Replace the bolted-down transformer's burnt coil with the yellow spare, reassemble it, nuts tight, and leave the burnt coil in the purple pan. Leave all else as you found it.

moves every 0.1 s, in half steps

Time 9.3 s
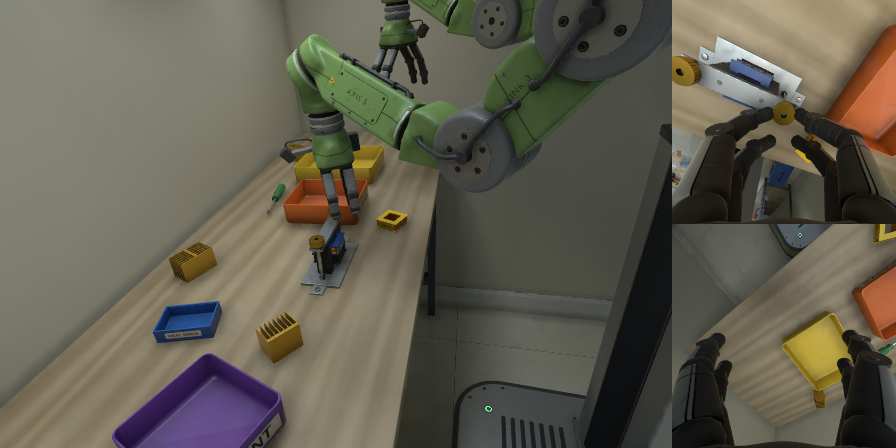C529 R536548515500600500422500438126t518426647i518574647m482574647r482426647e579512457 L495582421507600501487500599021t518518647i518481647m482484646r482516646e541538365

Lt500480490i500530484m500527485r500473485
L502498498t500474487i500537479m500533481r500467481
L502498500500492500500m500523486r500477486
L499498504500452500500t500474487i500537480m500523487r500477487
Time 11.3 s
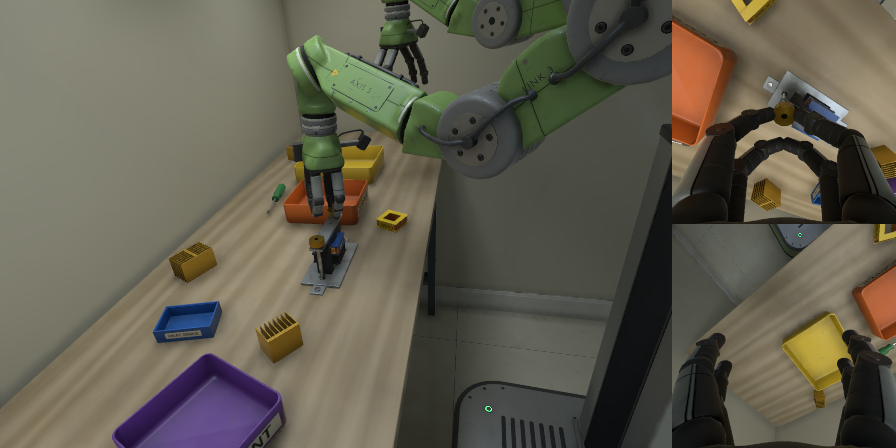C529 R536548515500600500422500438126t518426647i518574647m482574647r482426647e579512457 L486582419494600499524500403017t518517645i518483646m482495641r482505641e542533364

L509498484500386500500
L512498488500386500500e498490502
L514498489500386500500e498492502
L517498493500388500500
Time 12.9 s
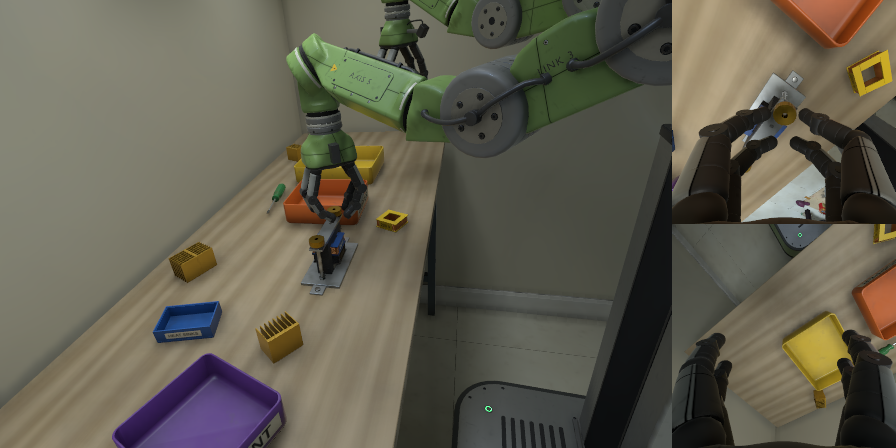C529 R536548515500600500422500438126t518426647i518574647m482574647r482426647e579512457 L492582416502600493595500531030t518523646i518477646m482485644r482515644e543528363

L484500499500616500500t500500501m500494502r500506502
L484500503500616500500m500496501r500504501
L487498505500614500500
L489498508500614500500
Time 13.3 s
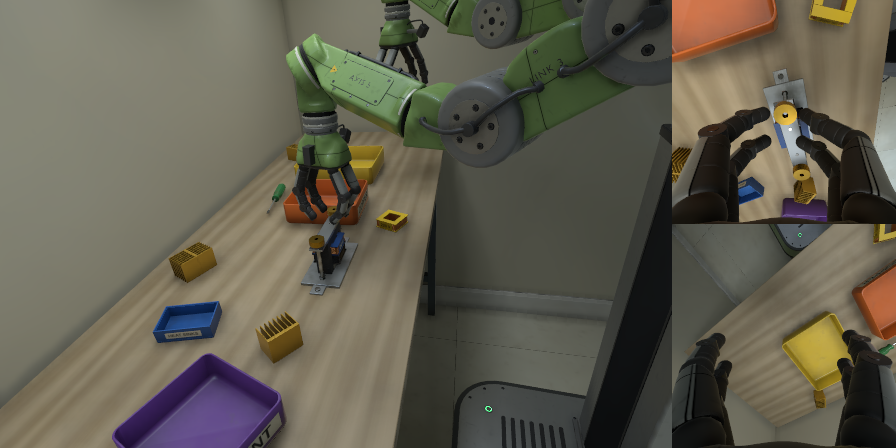C529 R536548515500600500422500438126t518426647i518574647m482574647r482426647e579512457 L487582416496600494579500438032t518524647i518476646m482477646r482523646e542531364

L492498512500616500500
L494498513500616500500
L499500514500616500500
L501498514502616500500
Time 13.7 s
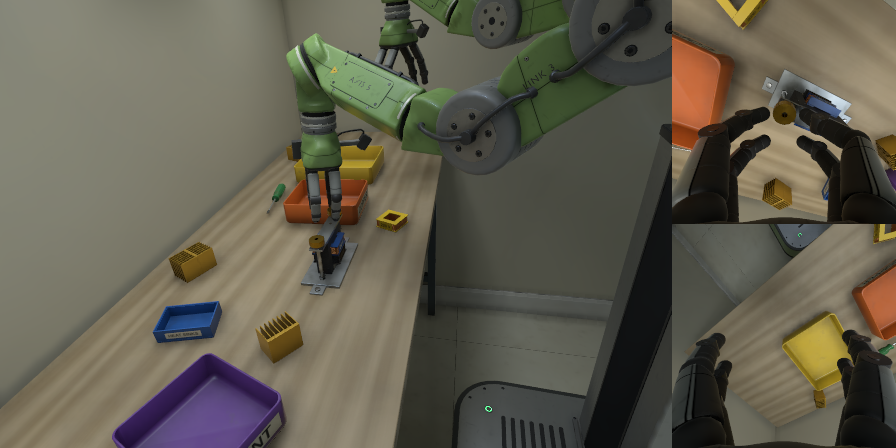C529 R536548515500600500422500438126t518426647i518574647m482574647r482426647e579512457 L486582420493600499503499400032t518524647i518476646m482476646r482524646e542533364

L505498513502614500500
L508498513500614502500
L512498512500616502500
L516500507500614500500
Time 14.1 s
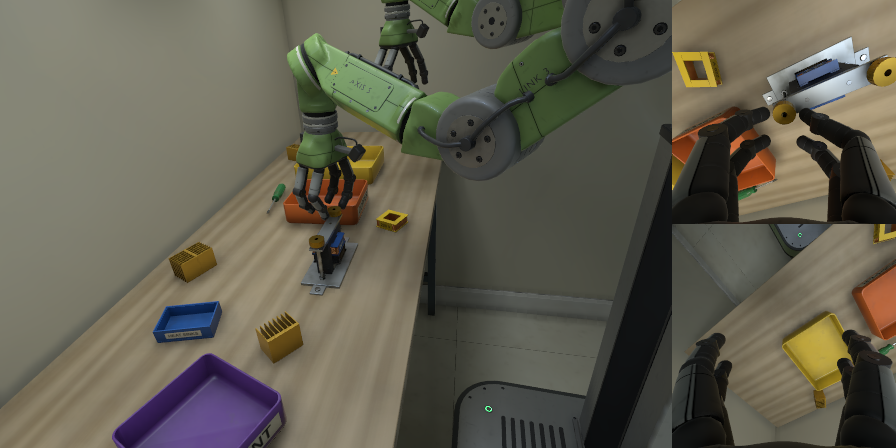C529 R536548515500600500422500438126t518426647i518574647m482574647r482426647e579512457 L487582423495600505433500426032t518524647i518476646m482476646r482524646e542534364

L515500503500614500500
L516498501500614500500
L518498499500616500500
L519500494500616500500
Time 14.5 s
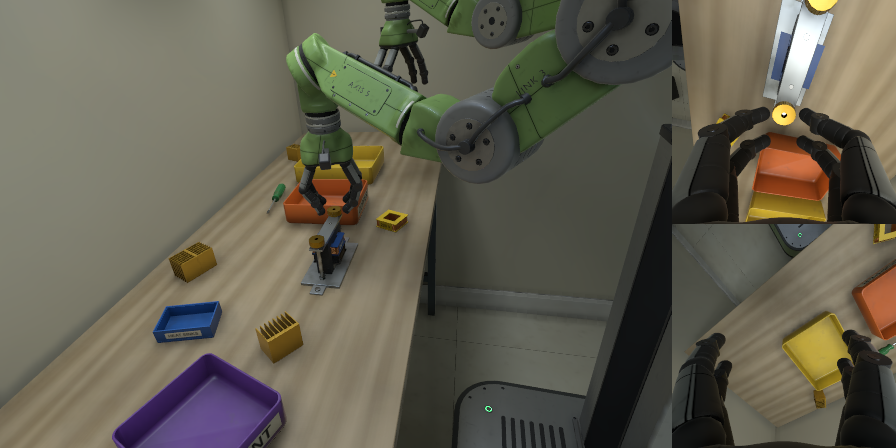C529 R536548515500600500422500438126t518426647i518574647m482574647r482426647e579512457 L490582424500600507400500504032t518524647i518476646m482476646r482524646e542535365

L517500491500614500500
L514502489500614500500
L512500486500614500500t500496499i500502500m500502500r500498500
L509500482500616500500t500491499i500508500m500508500r500492500
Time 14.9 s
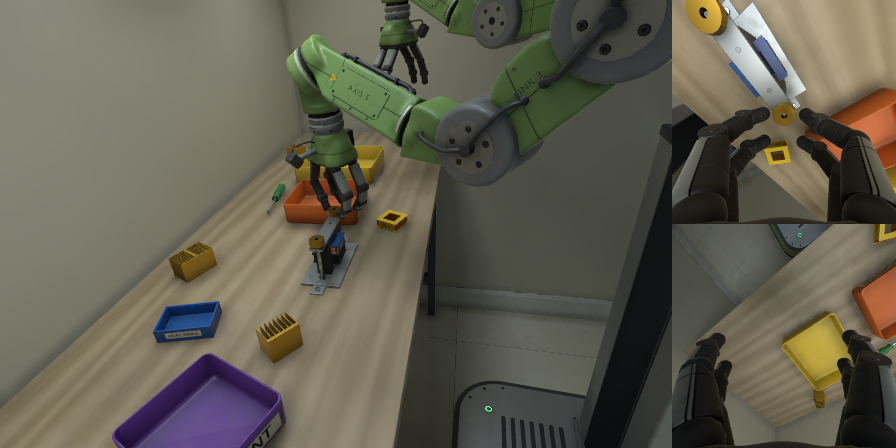C529 R536548515500600500422500438126t518426647i518574647m482574647r482426647e579512457 L494582422506600503448500586031t518524647i518477646m482477646r482523646e542536365

L505500483500608500500t500497499i500503499m500503499r500497499
L504500489500566500500t500489497i500516495m500516495r500484495
L503498493500522500500t500481491i500527487m500527487r500473487
L502498498t500474487i500536480m500534481r500466481
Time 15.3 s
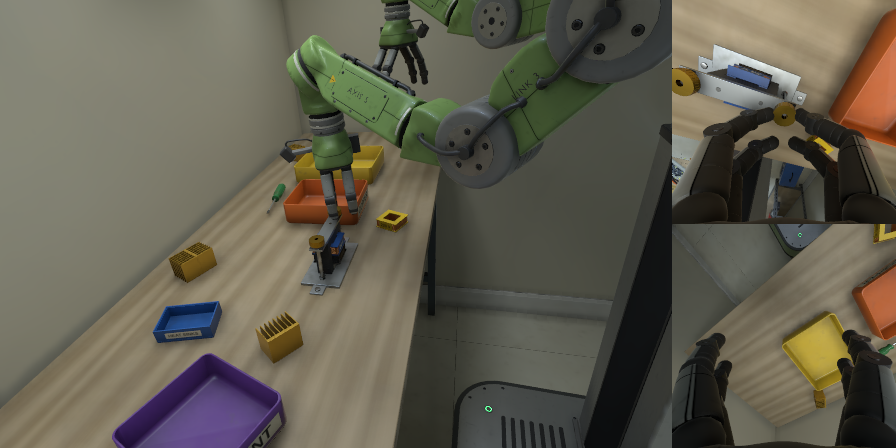C529 R536548515500600500422500438126t518426647i518574647m482574647r482426647e579512457 L495582420507600500497500600020t518518646i518482645m482487644r482513644e542537365

Li500534481m500524486r500476486
L502496500500490500500t500475488i500534482m500521489r500479489
L499496504500450500500t500477490i500531485m500518491r500482491
L498498511500408502500t500479491i500529486m500515492r500485492
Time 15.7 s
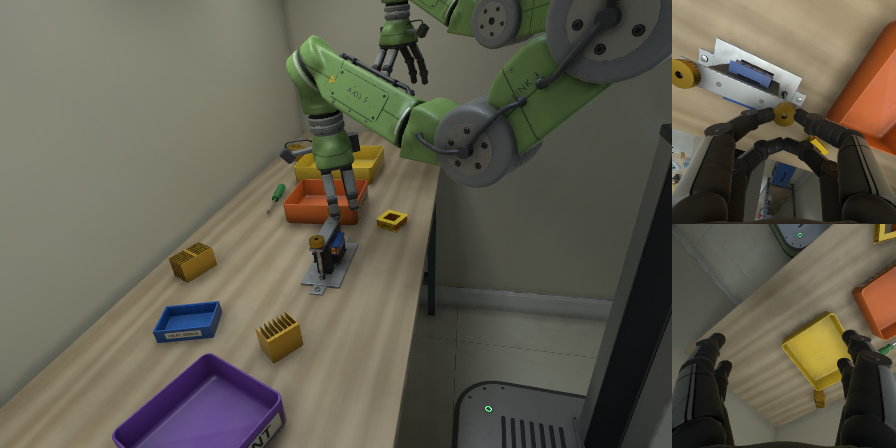C529 R536548515500600500422500438126t518426647i518574647m482574647r482426647e579512457 L495582420507600500490501599017t518517645i518483645m482495641r482505641e541536365

L494498511500388502500t500481492i500527487m500514493r500486493
L492496510502384500500i500526488m500513493r500487493
L489496508502384500500t501482493i500525489m500512494r500488494
L487498507500386500500
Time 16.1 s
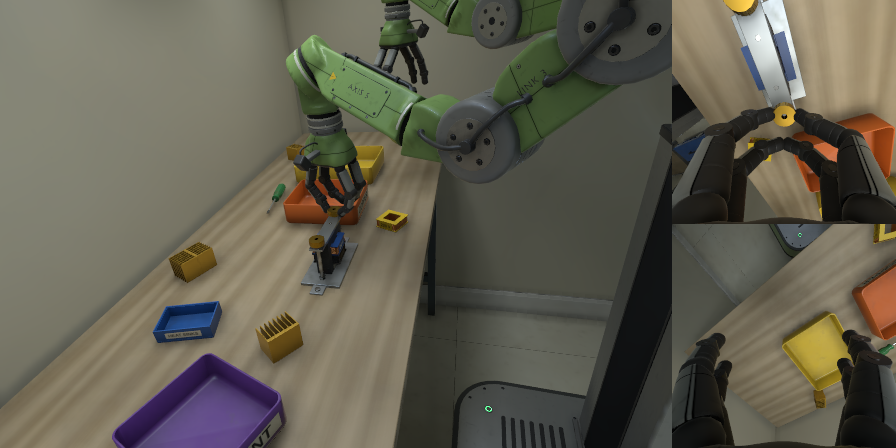C529 R536548515500600500422500438126t518426647i518574647m482574647r482426647e579512457 L493582424504600506413500549018t518517646i518483645m482495641r482505641e542535364

L486498503500386500500t501483493m500511495r500489495
L486498499500384500500
L485498495500384500500t500483493i500524490
L486498490500384500500m500511495r500489495e500498500
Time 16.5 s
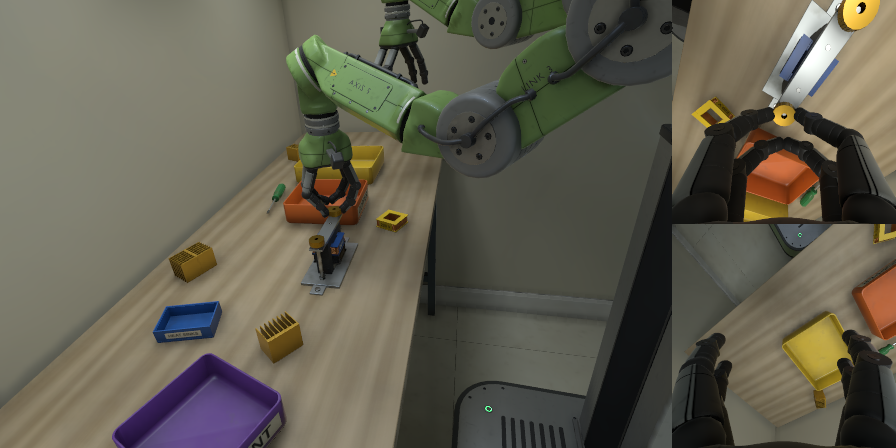C529 R536548515500600500422500438126t518426647i518574647m482574647r482426647e579512457 L489582424498600506406500465018t519517646i518483646m482494642r482506642e542533364

L488498488500384500500
L489498486500384500500
L493498483500384500500
L497498482500384500500
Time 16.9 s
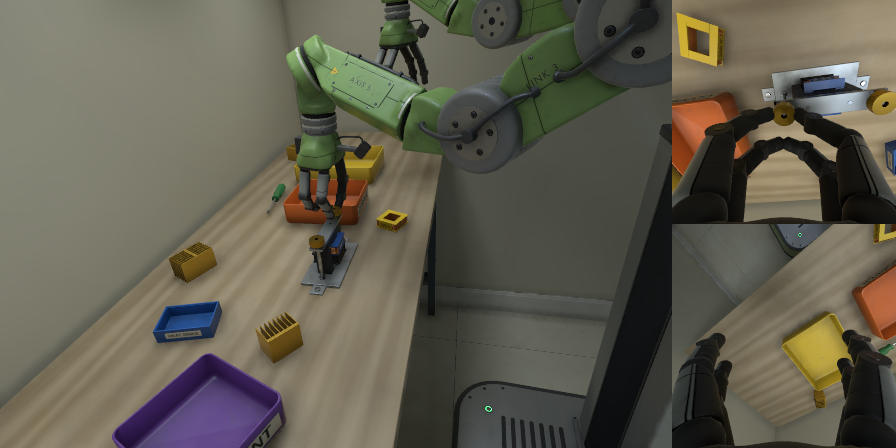C529 R536548515500600500422500438126t518426647i518574647m482574647r482426647e579512457 L486582421494600502468500405018t519517646i518483646m482494642r482506642e542532364

L501498482500384500500
L503498481500384500500e500490500
L507498482500384500500e500494500
L511498484500384500500
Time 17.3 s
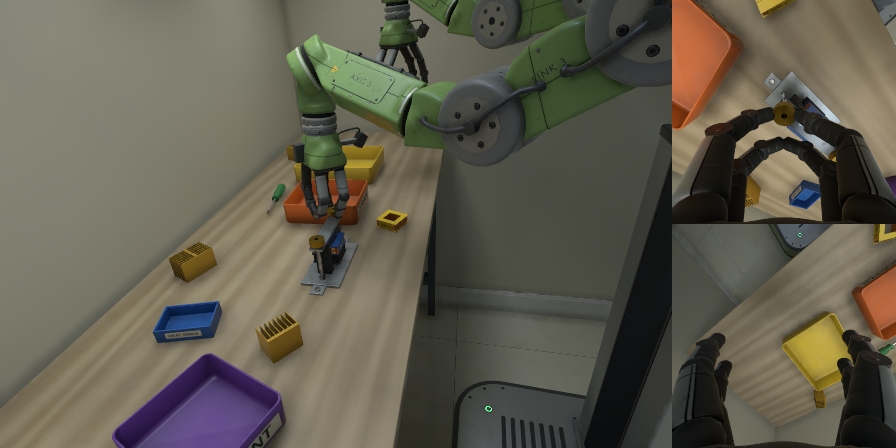C529 R536548515500600500422500438126t518426647i518574647m482574647r482426647e579512457 L487582417494600496552500415018t519517646i518483646m482494642r482506642e542530364

L514498487500384500500
L514498489500384500500
L517498493500384500500
L518498497500384500500
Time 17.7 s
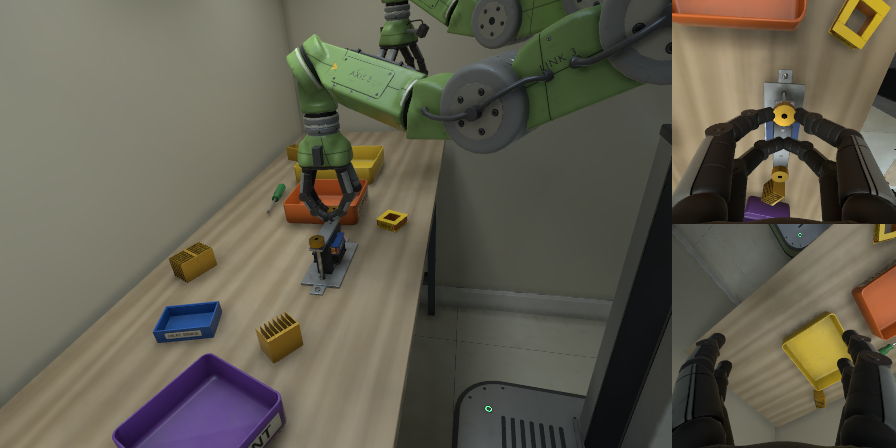C529 R536548515500600500422500438126t518426647i518574647m482574647r482426647e579512457 L490582415499600493599500486018t519517646i518483646m482494642r482506642e543525363

L516498501500384500500
L517498503500384500500t500487495i501518493m500508496r500492496e500488500
L515498505500384500500t500496498i500506498m500503499r500497499
L512500508500392500500t500501500i500499500m500499500r500501500
